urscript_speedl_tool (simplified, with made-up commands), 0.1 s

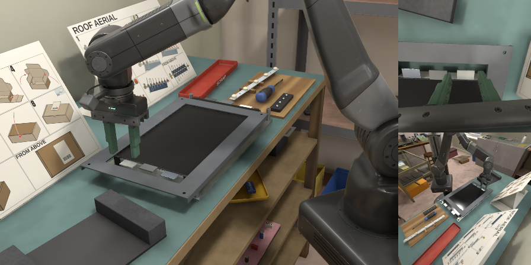R -179 471 827, -1 100 -2, -93 0 38, 43. Base. Camera 549, -2 47 88, 100 4 0

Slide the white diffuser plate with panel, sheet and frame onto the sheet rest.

speedl(in_tool([-0.011, 0.005, 0.004, 0.01, -0.01, 0.31]), a=5)
rq_move(154)
set_base([0.000, 0.000, 0.00])
